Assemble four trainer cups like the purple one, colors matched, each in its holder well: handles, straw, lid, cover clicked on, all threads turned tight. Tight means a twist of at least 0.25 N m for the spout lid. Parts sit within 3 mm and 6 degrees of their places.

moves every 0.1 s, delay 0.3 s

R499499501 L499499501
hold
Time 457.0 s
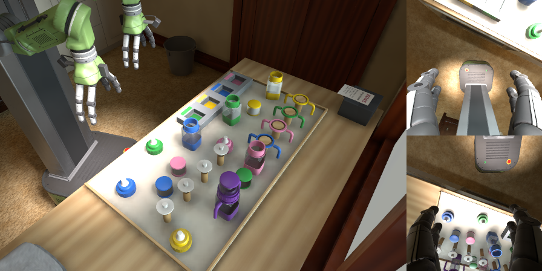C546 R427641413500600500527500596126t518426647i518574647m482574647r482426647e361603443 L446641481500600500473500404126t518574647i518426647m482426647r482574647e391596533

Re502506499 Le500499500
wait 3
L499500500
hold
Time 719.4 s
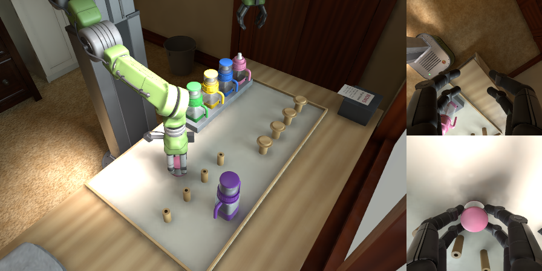C546 R482685391500600500497500600035t519475647i518526647m482524646r482477647e428609444 L555652562500600500598500521051t519534646i518466646m482466646r482534646e482595538

R506475516
R509467521t499516494i500475490m500479493r500520492
R511463525t499519493i500472489m500476491r500523491
R513460529t499521491i500469486m500473489r500526488
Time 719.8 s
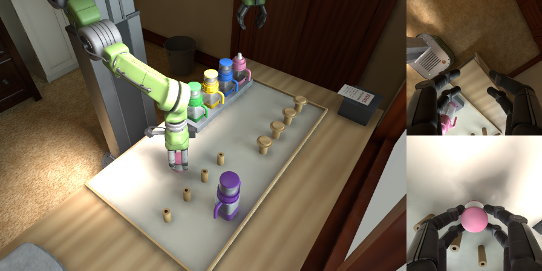C546 R484679394500600500497500600033t519476646i518525646m482523645r482479646e427608446 L555652562500600500598500521051t519534646i518466646m482466646r482534646e482595538

R514460532t500522491i500467486m500472488r500528488
R515462534
R516464535r500527488
R517466537
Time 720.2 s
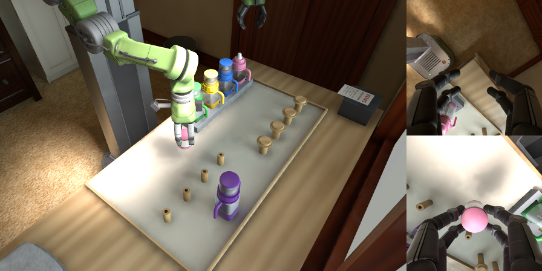C546 R490662406500600499497501600032t519477646i518524646m482522645r482479645e426604450 L555653562500600500598500521051t519534646i518466646m482466646r482534646e482595538

R518469540
R519473542
R520478544
R521483545
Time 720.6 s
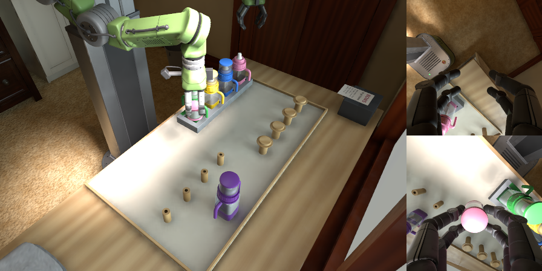C546 R497648420500600499497501600032t519477646i518524646m482522645r482479645e427601451 L555653562500600500598500521051t519534646i518466646m482466646r482534646e482595538

R522488546
R522493547e516491509 L499499500e500501500
R522497548 Le500503500
R522499548
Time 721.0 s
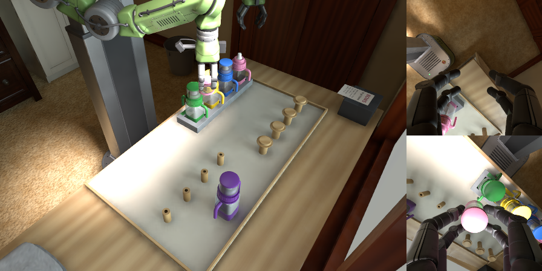C546 R506640439500600499497501600032t519477646i518524646m482522645r482479645e432597454 L555653562500600500598500521051t519534646i518466646m482466646r482534646e482595538

R521499548
R522499547
R522500547
R522499547
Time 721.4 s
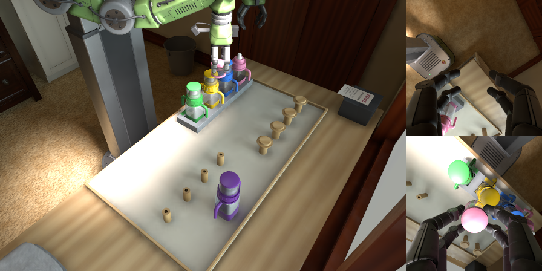C546 R517639461499600499497501600032t519477646i518524646m482522645r482479645e441595458 L555652562500600500598500521051t519534646i518466646m482466646r482534646e482595538

R522499548
R522500547
R520503544
R517507537
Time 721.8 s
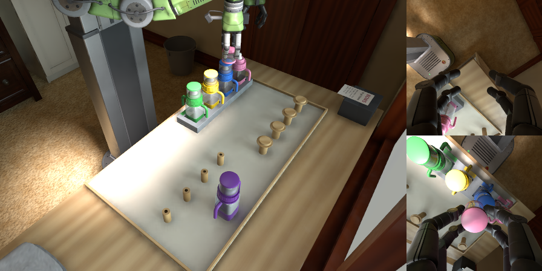C546 R527639482499600499497501600032t519477646i518524646m482522645r482479645e452593466 L555653562500600500598500521051t519534646i518466646m482466646r482534646e482595538

R513509529
R509510520
R506509512
R503506506
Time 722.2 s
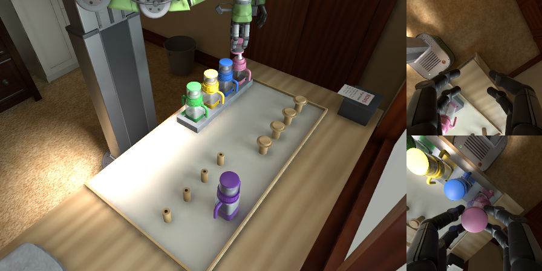C546 R536641500499600499497501600032t519477646i518524646m482522645r482479645e463590475 L555653562500600500598500521051t519534646i518466646m482466646r482534646e482595538

R501503503t499519493i501471488m501476491r501523491
Rt499515495i501476491m501482494r501517494
Ri501476491m501482494r501517494
Ri501476491m501482494r501518494
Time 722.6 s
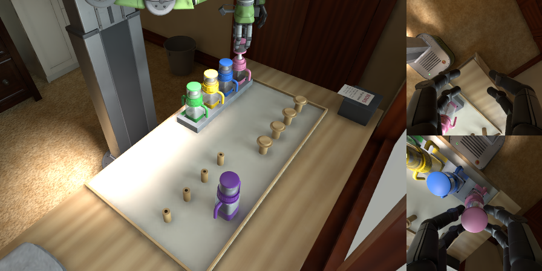C546 R539644505500600500497500600032t519477646i518524646m482522645r482479645e467590479 L555652562500600500598500521051t519534646i518466646m482466646r482534646e482595538

Ri501476491m501482494r501518493
hold
hold
R498499499
R497499499
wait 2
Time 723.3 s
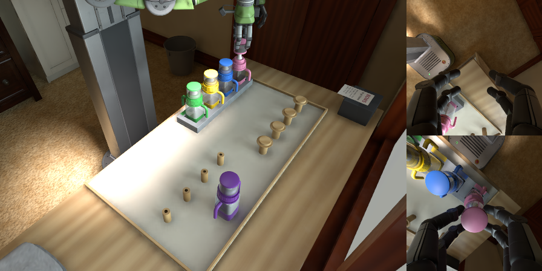C546 R539644505500600500497500600032t519476646i518525646m482523645r482479646e466590478 L555653562500600500598500521051t519534646i518466646m482466646r482534646e482595538

hold
R499505500
R498512500
R498517499
R499518499
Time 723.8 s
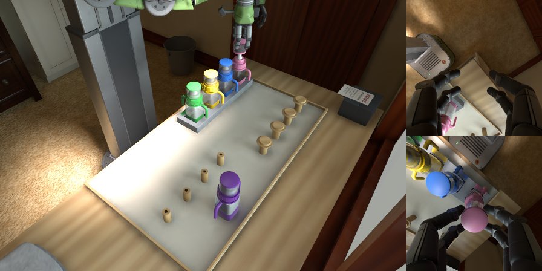C546 R538645505500600500497500600032t519476646i518525646m482523645r482479646e466590478 L555652562500600500598500521051t519534646i518466646m482466646r482534646e482595538

R499515500
R498512500
R498510500
R499510500
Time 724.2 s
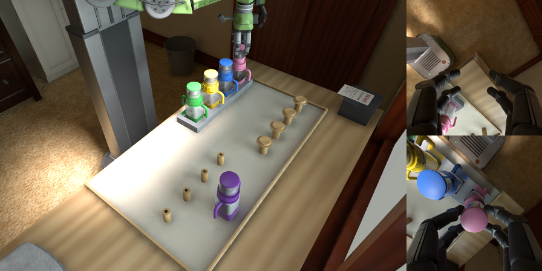C546 R538652505500600500497500600033t519475646i518525646m482523646r482478646e466593478 L555652562500600500598500521051t519534646i518466646m482466646r482534646e482595538

R498511499t499518493i501475490m501480493r501521492
R497513499t499520492i501471489m501478492r501524491
R497513499t500522492i500469488m500473489r500528488
Rt500523492i500468487m500472488r500529487
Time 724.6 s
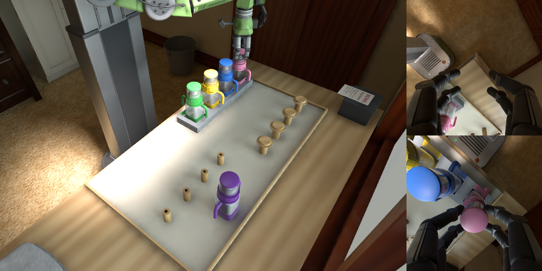C546 R539655505500600500497500600034t519475646i518525646m482523645r482478646e466593478 L555652562500600500598500521051t519534646i518466646m482466646r482534646e482595538

R497507499
R497500499
R497496499
R497493500
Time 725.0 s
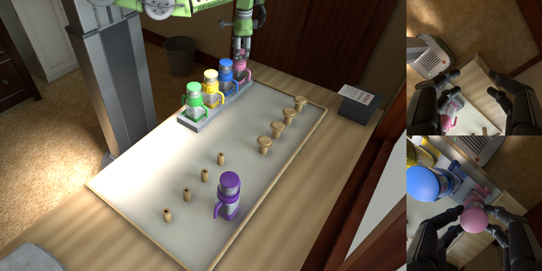C546 R539656505501600500497500600033t519475646i518525646m482522645r482478645e466593478 L555652562500600500598500521051t519534646i518466646m482466646r482534646e482595538

R498492500t499516494i500476491m500480493r500521492
R498494500500501499500t499516495i500477492m500481494r500520493
Rm500481493
Rt499516495i500476492
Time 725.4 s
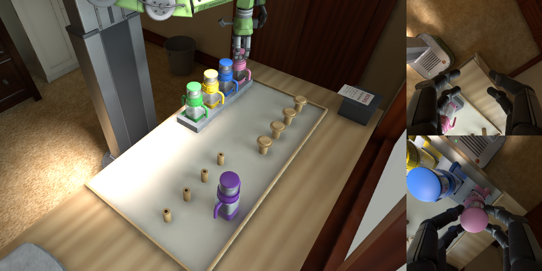C546 R538654505500600500496500600033t520476646i518525646m482522645r482478645e466593478 L556653562500600500598500521051t519534646i518466646m482466646r482534646e482595538

Rt499518494i500473490m500477491r500523491
Rt499521492i500470488m500474489r500526489
Rt499523491i500467486m500471487r500529487
R498502499
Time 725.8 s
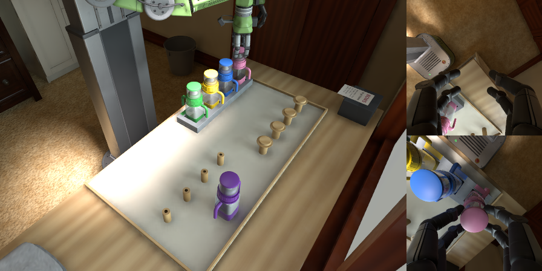C546 R538653505500600500497500600034t519475646i518525646m482523646r482478646e466593478 L555652562500600500598500521051t519534646i518466646m482466646r482534646e482595538

R498504499
R499504500
R499502500
hold
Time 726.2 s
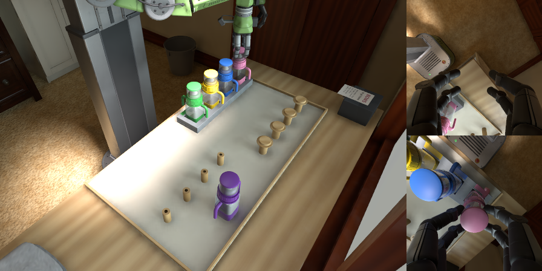C546 R538654505500600500497500600034t519475646i518525646m482522645r482478646e466593478 L555652562500600500598500521051t519534646i518466646m482466646r482534646e482595538

hold
Rt500517494i500475491m500478492r500522491
R499498500t500506498i500491498m500492498r500508498
Rt500499500i500501500m500501500r500499500
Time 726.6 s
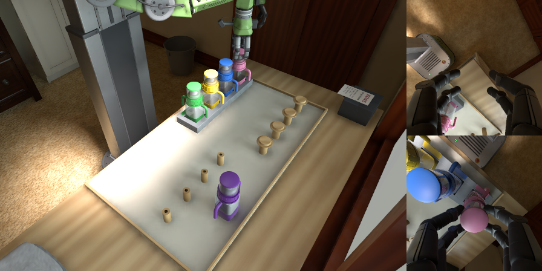C546 R538655505500600500497500600036t519474646i518526647m482524646r482477646e466594478 L555652562500600500598500521051t519534646i518466646m482466646r482534646e482595538

Rt500499500i500501500m500501500r500499500
Rt500499500i500501500m500501500r500499500
Rt500498500i500501500m500502500r500499500
Rt499495500i500505500m500506500r500493500
R498497499t499487500i500512500m500514500r500485500
R499488498t499486500i500515500m500517500r500482500e501493500 Le501501500
R500480495i500511500m500512500r500488500
R504475486i500505500
R507475476
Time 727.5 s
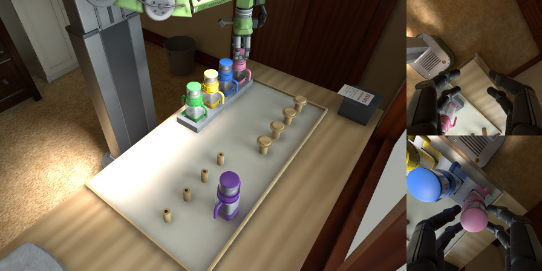C546 R538654505500600500497500600056t519464646i518535647m482534646r482466646e466593478 L555653562500600500598500521051t519534646i518466646m482466646r482534646e482596538

R512480466m500501501
R515490459
R516498456
R516503457
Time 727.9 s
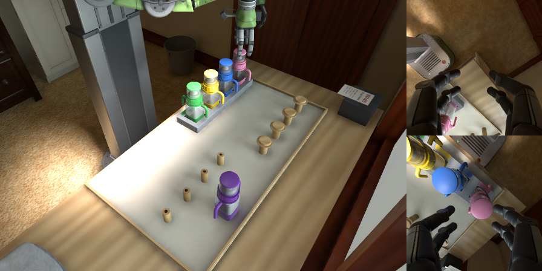C546 R541645499501600500497500600070t518457646i518543647m482542646r482457646e467590476 L555652562500600500598500521051t519534646i518466646m482466646r482534646e482596538

R514505462
R511505468
R508506475
R505505482
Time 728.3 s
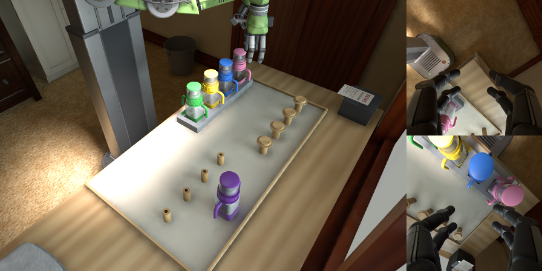C546 R548643480500600500497500600070t518457646i518543647m482543647r482457646e472587468 L555652562500600500598500521051t519534646i518466646m482466646r482534646e482596538

R503502489
R501501494
hold
hold
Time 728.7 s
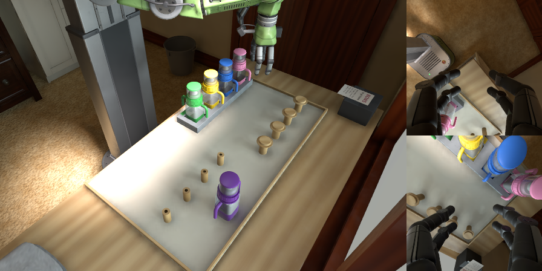C546 R552646469500600500497500600070t518457646i518543647m482543647r482457646e475586463 L555652562500600500598500521051t519534646i518466646m482466646r482534646e482596538

hold
hold
hold
hold
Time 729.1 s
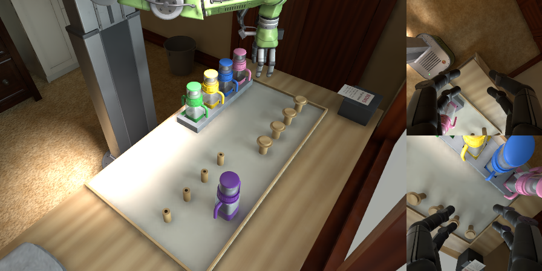C546 R553646467500600500497500600070t518457646i518543647m482543647r482457646e475586463 L555653562500600500598500521051t519534646i518466646m482466646r482534646e482596538

hold
hold
hold
hold
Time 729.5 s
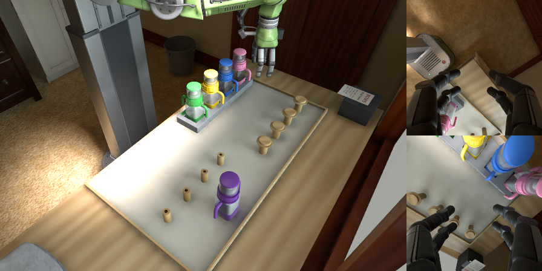C546 R553646467500600500497500600070t518457646i518543647m482543647r482457646e475586463 L555652562500600500598500521051t519534646i518466646m482466646r482534646e482596538

hold
hold
hold
hold
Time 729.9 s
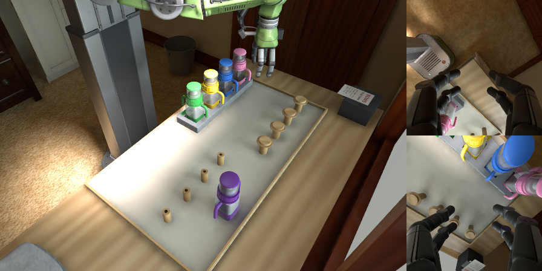C546 R553646467500600500497500600070t518457646i518543647m482543647r482457646e475586463 L555653562500600500598500521051t519534646i518466646m482466646r482534646e482596538

done
